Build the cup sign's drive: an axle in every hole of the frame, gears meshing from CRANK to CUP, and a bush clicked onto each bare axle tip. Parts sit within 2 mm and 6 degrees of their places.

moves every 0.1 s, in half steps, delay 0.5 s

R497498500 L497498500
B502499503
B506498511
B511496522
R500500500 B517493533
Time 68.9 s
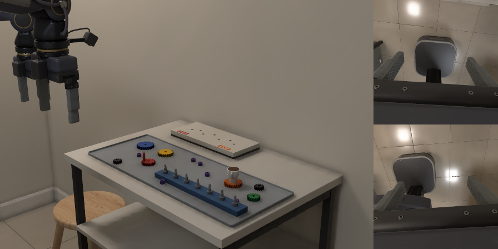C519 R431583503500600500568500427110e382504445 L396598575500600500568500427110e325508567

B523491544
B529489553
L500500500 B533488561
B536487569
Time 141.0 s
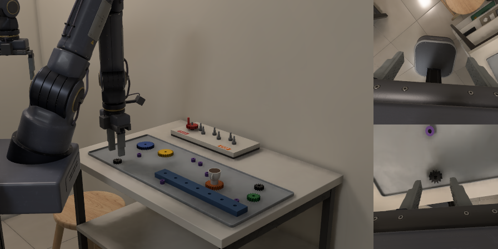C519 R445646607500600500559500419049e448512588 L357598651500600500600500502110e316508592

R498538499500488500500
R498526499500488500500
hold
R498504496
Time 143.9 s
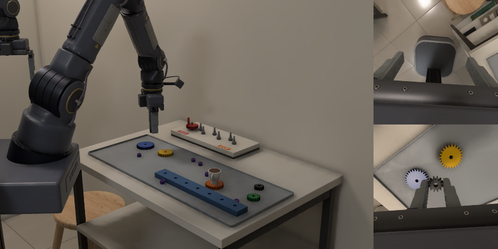C519 R475637632500600499523499403026e457515586 L358598651500600500600500502110e316508592

R584498568501532498500
R578500563501532498500
R560502550501530498500
R543504536501524498500
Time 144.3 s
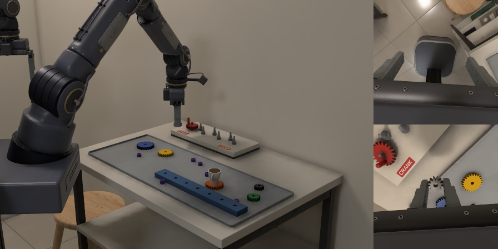C519 R494637648500600499498499400026e462524597 L358598651500600500600500502110e316508592

R521502519501514498500
R506500505
hold
hold
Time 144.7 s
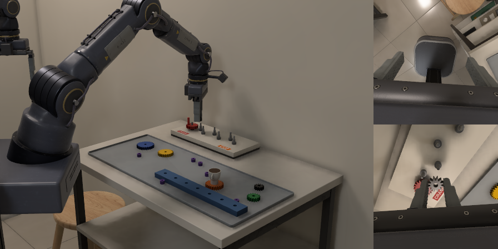C519 R511638661499600500475499403026e467539607 L358598651500600500600500502110e316508592

hold
hold
R498496499
hold
R497496498
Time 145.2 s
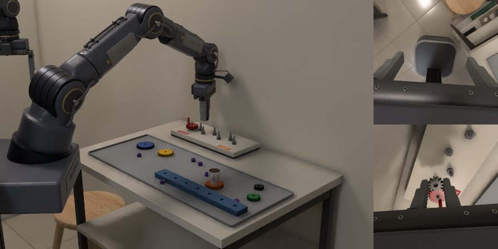C519 R515638665500600500467500406026e469546611 L358598651500600500600500502110e316508592

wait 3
R488502503
R478508506
R479510504
R487510500
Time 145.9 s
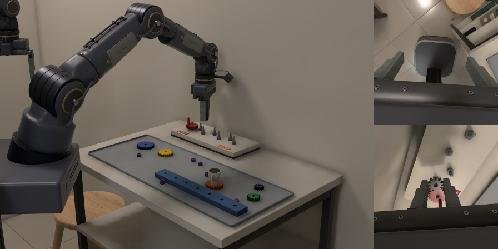C519 R515638665500600500467500406026e469546611 L358598651500600500600500502110e316508592

R494514498
R497518498
R498518499
R498514499
R498508499
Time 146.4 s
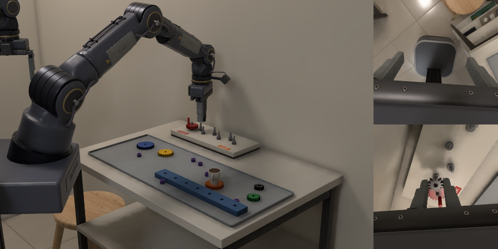C519 R512640666500600500467500406026e468545611 L358598651500600500600500502110e316508592

hold
hold
hold
R497506498
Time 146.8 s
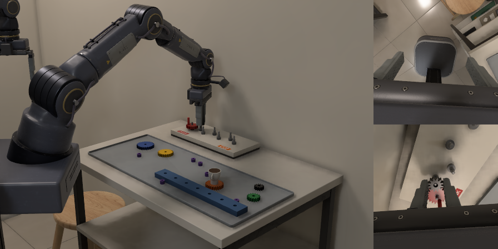C519 R512644666500600500467500406026e468547612 L358598651500600500600500502110e316508592

R497512498
R498510499
hold
hold
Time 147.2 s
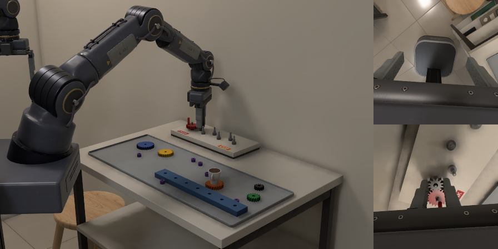C519 R512645666500600500467500406026e469548613 L358598651500600500600500502110e316508592

hold
R498500499500500500510
R498500499500500500507
hold
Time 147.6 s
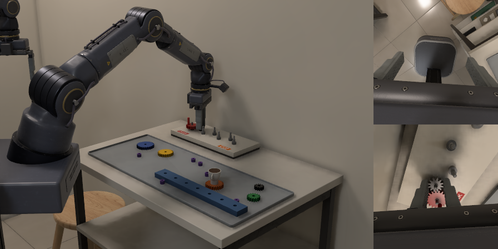C519 R512647666500600500467500406026e469549613 L358598651500600500600500502110e316508592

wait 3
R498484496
R498460496
R489448484501496498500
R473452463500492500500
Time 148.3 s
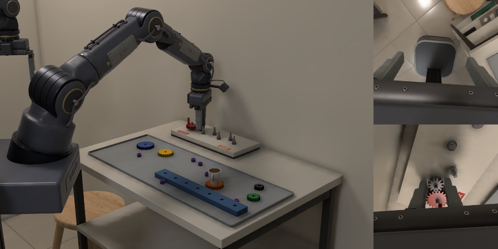C519 R512647666500600500467500406033e469549613 L358598651500600500600500502110e316508592

R455466437500488500500
R444480419500486500500e485424445
R439490409500486500500e485430441
R439496406500488500500
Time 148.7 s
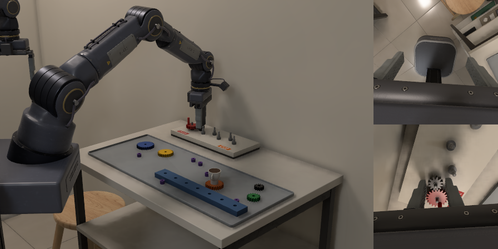C519 R512644666500600500467500406033e468547612 L358598651500600500600500502110e316508592

R436500410499488502500
R436502407499486502500
R438510411498486499500
R443524417498486499500
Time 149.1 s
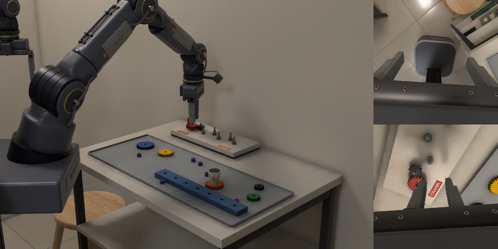C519 R502637653500600500475500403033e464529600 L358598651500600500600500502110e316508592

R457536438499488502500
R474542462499490502500
R488532483500492500500
R495516494
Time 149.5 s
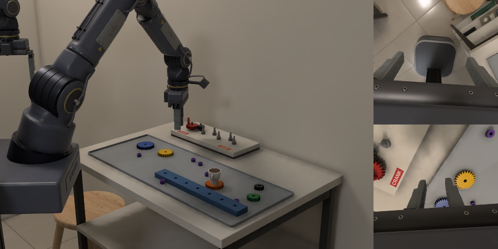C519 R491637636500600500483500401033e461521592 L358598651500600500600500502110e316508592

hold
hold
hold
R498498499500500500531
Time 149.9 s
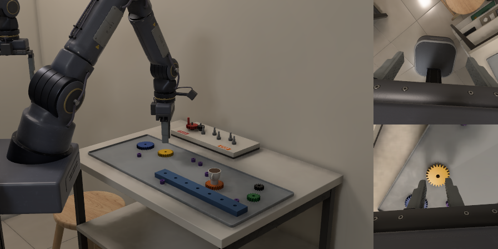C519 R482644624500600500492500400033e460518589 L358598650500600500600500502110e316508592

hold
hold
hold
hold
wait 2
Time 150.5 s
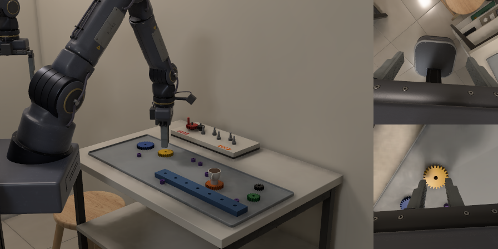C519 R482646623500600500494500400033e461519590 L358598651500600500600500502110e316508592

hold
R500508497
R500526497500496500500
R498536499500494500500
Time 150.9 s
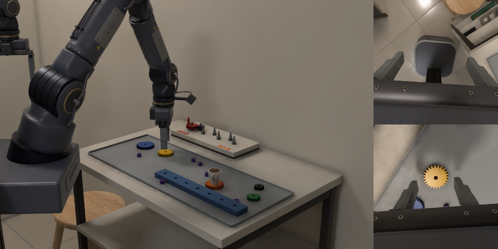C519 R482646623500600500494500400064e461519590 L358598651500600500600500502110e316508592

R498532499500492500500
R498520499500494500500
hold
hold
hold
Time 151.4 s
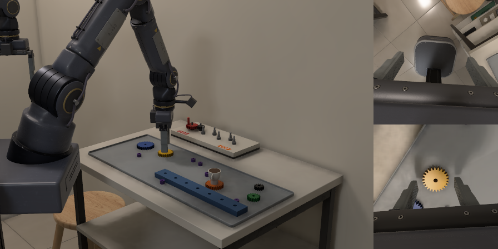C519 R482651623500600500496500400064e463522593 L358598651500600500600500502110e316508592

R498498499500500500460
R498498499500500500460
R498498499500500500460
hold
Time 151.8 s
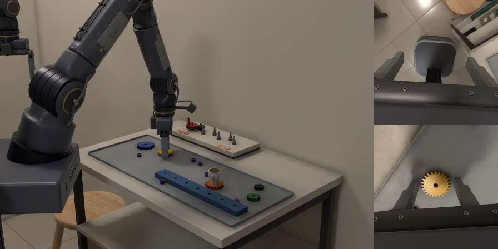C519 R482654623500600500499500400064e464524594 L358598651500600500600500502110e316508592

R500498497500500500460
R500498497500500500490
R498492499501500498490
R498478499501500498490
R502458501500508500500
R508436506500522500500
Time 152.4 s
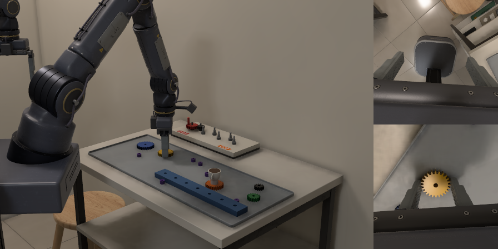C519 R482654623500600500499500400050e464524594 L358598651500600500600500502110e316508592

R524432521500530500500
R546440538500534500500
R565458553500536500500
R573478559500536500500
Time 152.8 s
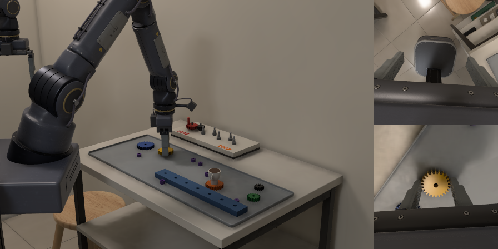C519 R482651623500600500498500400050e463523593 L358598651500600500600500502110e316508592

R578492563500536500500e528544539
R579496564501534498500
R576500559501534498500
R570500557501534498500
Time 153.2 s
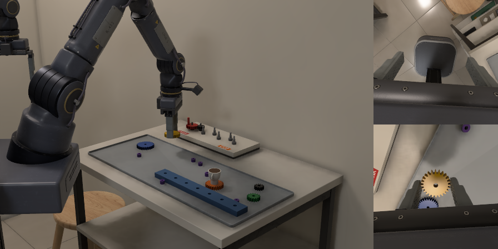C519 R489638629500600500476500403050e460518589 L357598650500600500600500502110e316508592

R560502550501532498500
R548504540501530498500
R528504522501520498500
R511500509
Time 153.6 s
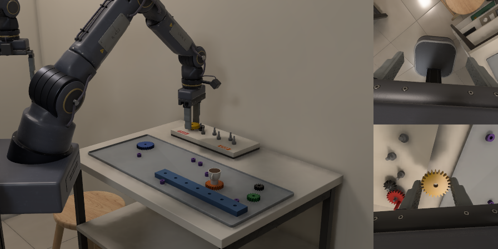C519 R506637642500600500453499412050e464526597 L358598651500600500600500502110e316508592

hold
hold
hold
R487500507
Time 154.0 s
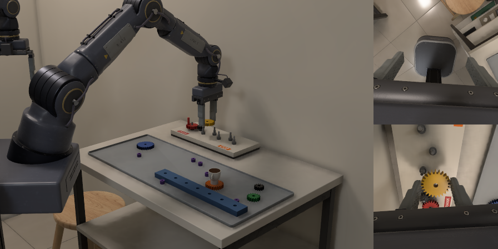C519 R518638652500600500433499426050e469539606 L358598651500600500600500502110e316508592

R476500517
R474502520
R481506515
R487510507
R493512502
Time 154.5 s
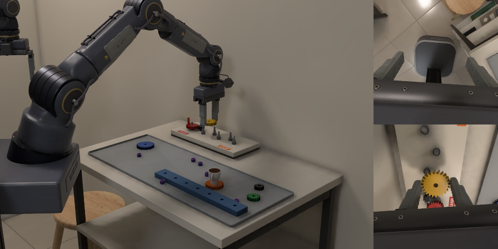C519 R518638653500600500433500426050e469539606 L358598651500600500600500502110e316508592

R497514500
R498516499
R498518499
R497516498
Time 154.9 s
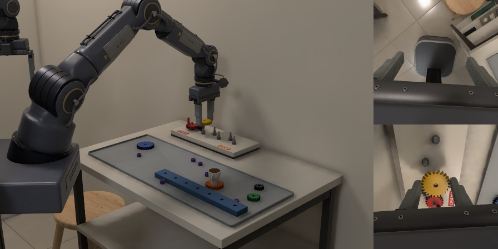C519 R514639657500600500433500426050e467540608 L358598651500600500600500502110e316508592

hold
R500500497
hold
hold
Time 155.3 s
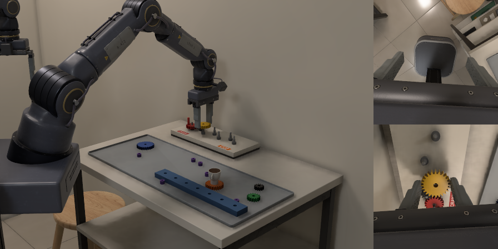C519 R514642657500600500433500426050e468542609 L358598651500600500600500502110e316508592

hold
R497506498
R497512498
R498510499
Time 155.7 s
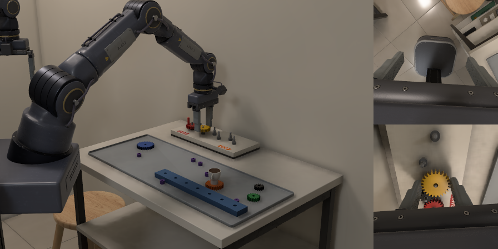C519 R514645657500600500433500426050e468543610 L358598651500600500600500502110e316508592

hold
hold
R497500498500500500510
R497500498500500500506
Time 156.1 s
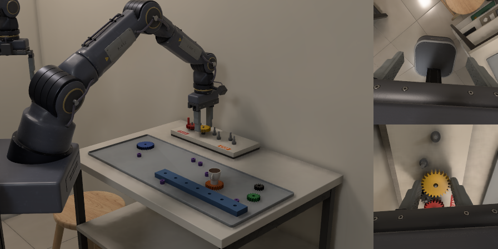C519 R514645657500600500433500426050e468543610 L358598651500600500600500502110e316508592

hold
hold
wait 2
R498492499
R498474499
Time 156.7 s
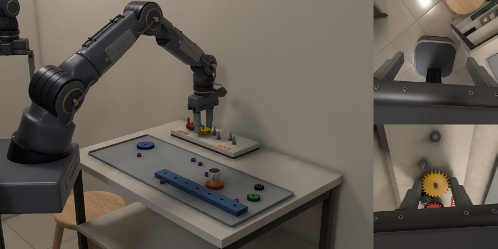C519 R514647657500600500433500426050e468544610 L358598651500600500600500502110e316508592

R501454493
R507450468500494500500
R515458435500486500500
R521474408500482500500
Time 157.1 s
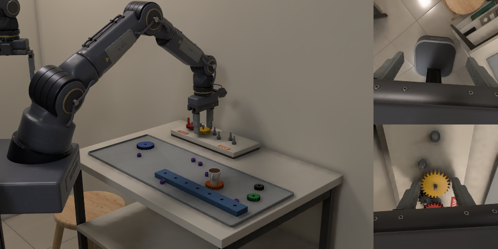C519 R513647657500600500433500426056e468544610 L358598651500600500600500502110e316508592

R525486393500482500500
R527494387500484500500
R527496387500484500500
R527498387500482500500
